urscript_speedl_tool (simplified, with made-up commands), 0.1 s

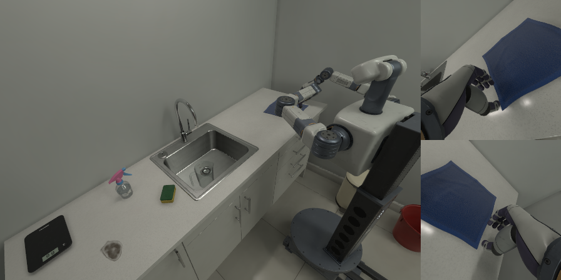R 669 759 1432, 1 100 2, -76 -1 66, 39, tips 14 20 124, 21 74 125, 4 74 125, -12 75 122, -28 77 109. L 524 779 1259, 0 100 0, 77 0 -64, 41, tips 14 -19 124, 21 -75 125, 4 -75 125, -12 -75 121, -28 -77 109. Camera 1755, -7 61 79, 99 12 0

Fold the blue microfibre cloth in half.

right: speedl(in_tool([0.009, 0.001, 0.003, 0.00, 0.02, -0.04]), a=5)
right: rq_move(150)
right: set_thumb([0.000, 0.000, 0.000])
right: set_index([0.000, 0.000, 0.000])
right: set_middle([0.000, 0.000, 0.000])
right: set_ring([0.000, 0.000, 0.000])
right: set_little([0.000, 0.000, 0.000])
left: speedl(in_tool([0.000, 0.000, 0.000, 0.00, 0.00, 0.00]), a=5)
left: rq_move(147)
left: set_thumb([0.000, 0.000, 0.000])
left: set_index([0.000, 0.000, 0.000])
left: set_middle([0.000, 0.000, 0.000])
left: set_ring([0.000, 0.000, 0.000])
left: set_little([0.000, 0.000, 0.000])
